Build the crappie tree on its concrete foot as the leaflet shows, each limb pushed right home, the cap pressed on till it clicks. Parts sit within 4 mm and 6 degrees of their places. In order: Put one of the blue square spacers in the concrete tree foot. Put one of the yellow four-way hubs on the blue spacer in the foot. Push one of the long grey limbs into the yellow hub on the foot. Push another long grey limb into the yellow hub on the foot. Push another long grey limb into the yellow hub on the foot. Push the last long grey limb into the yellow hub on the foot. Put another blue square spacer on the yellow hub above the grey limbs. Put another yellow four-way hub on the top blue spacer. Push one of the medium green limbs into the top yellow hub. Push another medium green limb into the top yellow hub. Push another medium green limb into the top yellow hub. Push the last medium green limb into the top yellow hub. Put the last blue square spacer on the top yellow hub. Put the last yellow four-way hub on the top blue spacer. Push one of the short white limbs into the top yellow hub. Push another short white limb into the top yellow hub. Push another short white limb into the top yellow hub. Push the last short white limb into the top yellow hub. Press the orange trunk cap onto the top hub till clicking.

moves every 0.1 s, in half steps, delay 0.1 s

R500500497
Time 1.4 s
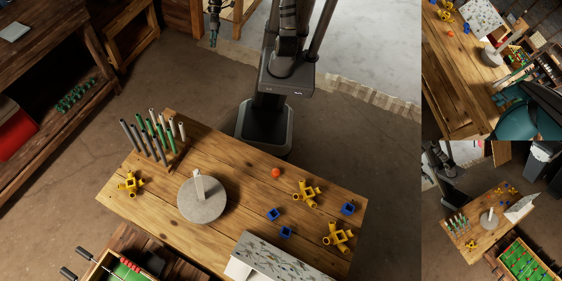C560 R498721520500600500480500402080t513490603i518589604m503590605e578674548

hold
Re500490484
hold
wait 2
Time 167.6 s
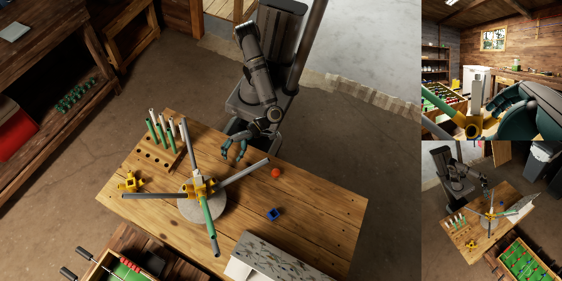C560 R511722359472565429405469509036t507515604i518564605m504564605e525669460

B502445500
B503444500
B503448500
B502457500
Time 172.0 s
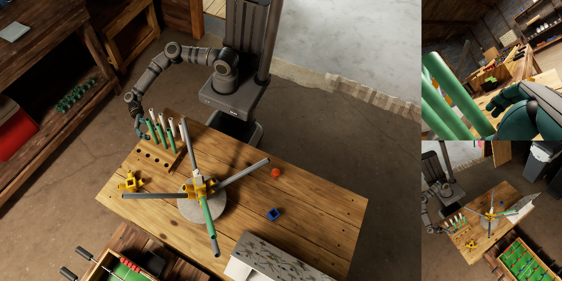C560 R421768416586517452452500413036t507515604i518564605m504564605e447733509

hold
hold
Rt501508500i500494500m500494500
Rt502515500i501493501m499492501
Rt502515500i501490500m500492501
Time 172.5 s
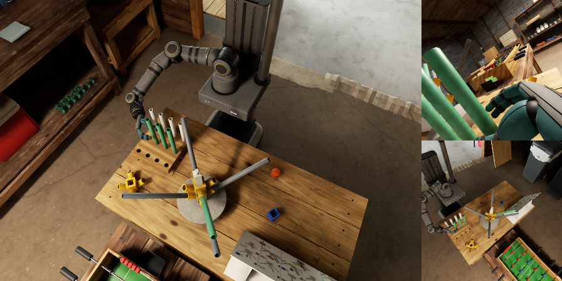C560 R422768415586517452451500413030t508518604i518561605m503561605e447733510

Rt501513500i500489499m500491500
Rt501511499i500488497m500490499
Rt503518496i499487497m500490499
Rt505525493i499486496m500490499
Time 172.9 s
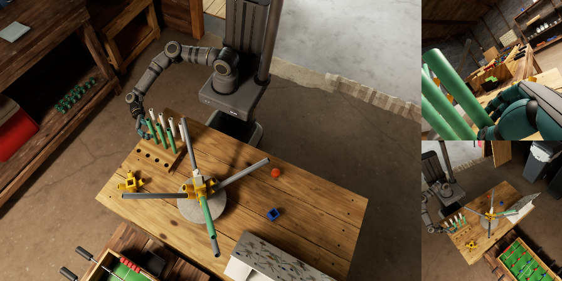C560 R422768415586517452451500413016t508525606i518554606m503555607e447733510

Rt505525493i499486495m501489497
hold
Rt505525492
hold
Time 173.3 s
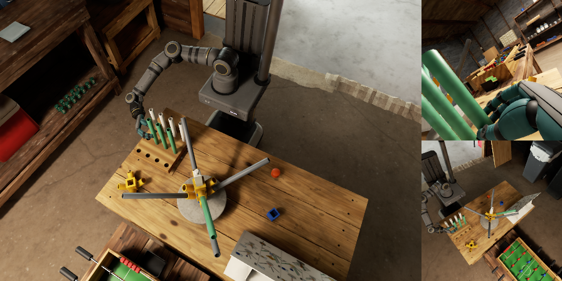C560 R422768415586517452451500413015t509525606i519553606m503553608e447733510

hold
hold
hold
R502500499
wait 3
R501482497
R501464497
R502446499
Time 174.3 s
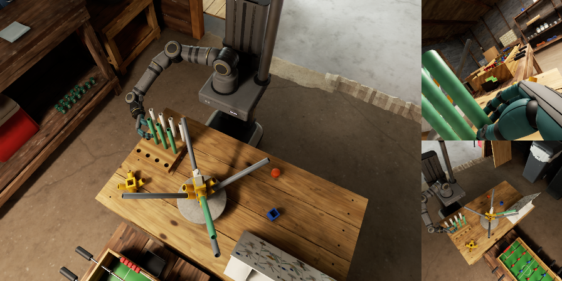C560 R422767415586517452451500413015t510525607i519553606m503553608e447732510

R500442500
R500446500
R499454498e505482509
R499472498
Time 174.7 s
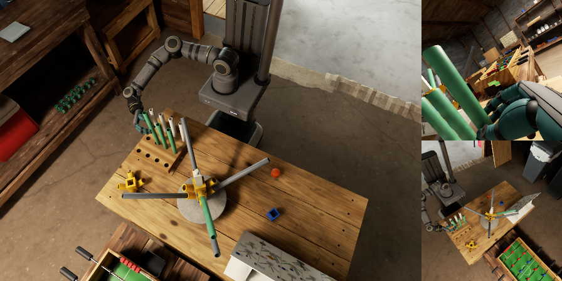C560 R422757415586518452451501413015t509525606i519553606m503553608e448727512

R500486500
R500496500
hold
hold
R491486480502502495500
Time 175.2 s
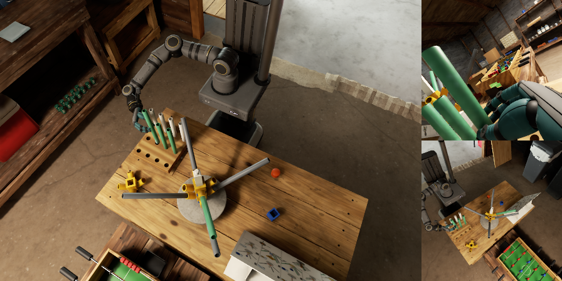C560 R422754415586517452451500413015t509525606i519553606m503553608e448726513

R484470461504504491500
R478452434508506485500
R477442419509508479500
R482438407512508475500
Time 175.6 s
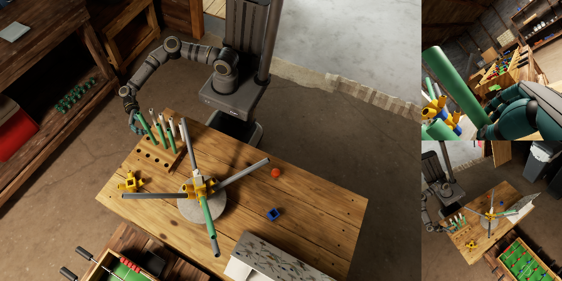C560 R419749407586513451450506414015t509525606i519553606m503553608e447724508

R488436402514510475500
R497438397514510475500
R504442393515512476500
R515446392516512475500
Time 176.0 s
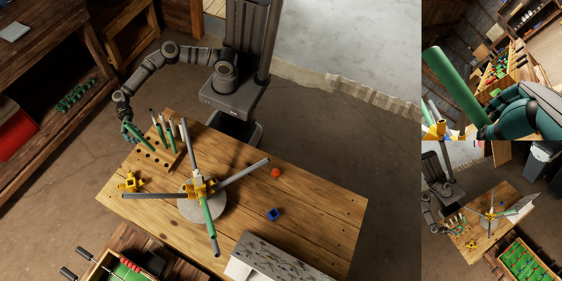C560 R417737390585504447447521418015t509525606i519553606m503553608e445719494

R523450390516512475500
R530454391517514473500
R537460392517514473500
R544466392518514474500
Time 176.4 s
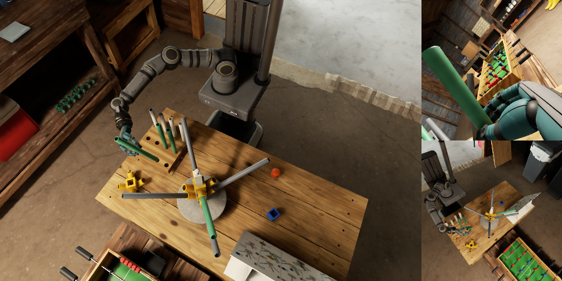C560 R421728370581496441447538424015t509525606i519553606m503553608e447714480

R550468394518514474500
R554472394520514473500
R556476397520514473500
R558480401520514473500
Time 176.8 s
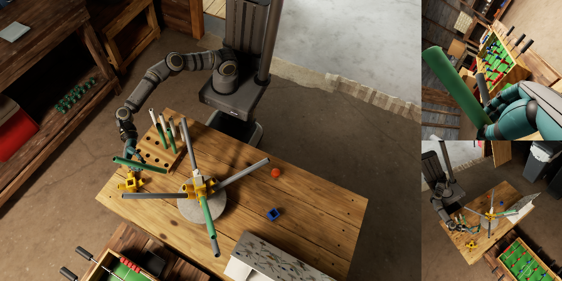C560 R429723351575491434449555434015t509525606i520553606m503553608e452710467

R556486406520514473500
R549490422516514475500
R539494441515510481500
R522496465508506489500
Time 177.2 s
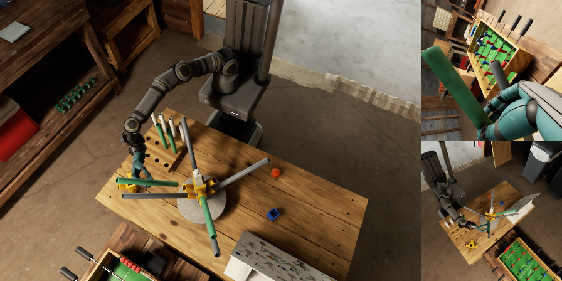C560 R438720334568487428454569444015t509525606i520553606m503553608e460710453

R510498485504504495500
hold
hold
hold
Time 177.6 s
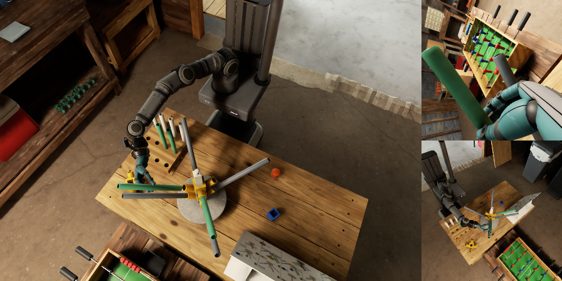C560 R440720331566487426455572448015t509525606i520553606m503553608e463710449

hold
hold
R498498501
R499498503
R499498503
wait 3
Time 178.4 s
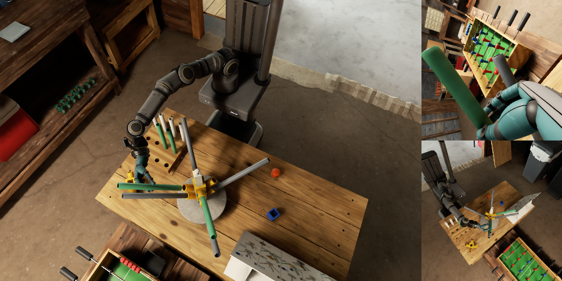C560 R440720332565487426455572448015t509525606i520553606m503553608e463710449

R505504502502498499500
R510508502
R513510502501498497500
R511508503
R509506504
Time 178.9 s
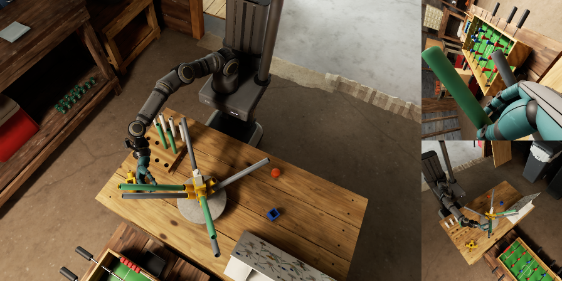C560 R442721332566487426456573448015t509525606i520553606m503553608e463710450

R507506505
R509508504
R509508504
hold
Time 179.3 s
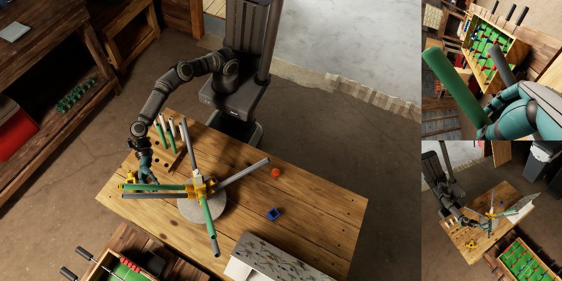C560 R444723332566486426457573448015t509525606i520553606m503553608e462708451

hold
hold
R508504502
R514512506
R520516507
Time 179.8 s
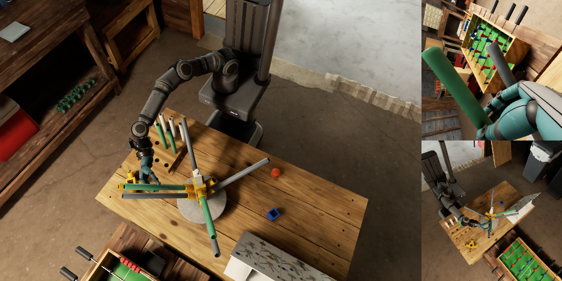C560 R444723333566486426457573448015t509525606i520553606m503553608e461708452

R520518507
R522516507
R519514506
R514512506
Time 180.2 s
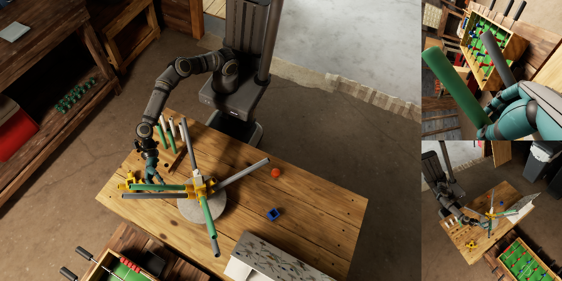C560 R448727334566486426457573448015t509525606i520552606m503553608e460706455

R509508504
R506504503
hold
hold
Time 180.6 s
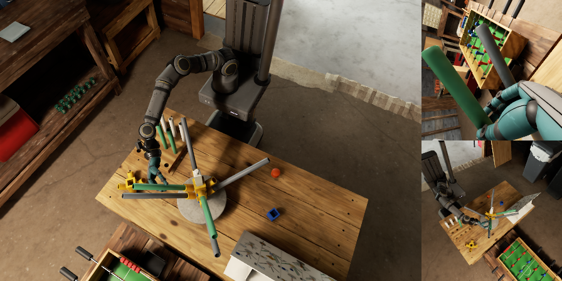C560 R450728334566486426457573448015t510525607i520552606m504553608e459705457

hold
Rt498486499i500509500m500510500
Rt499486499i500507499m500509499
Rt499486499i499507499
R500500500t498483497i500509499m500508500
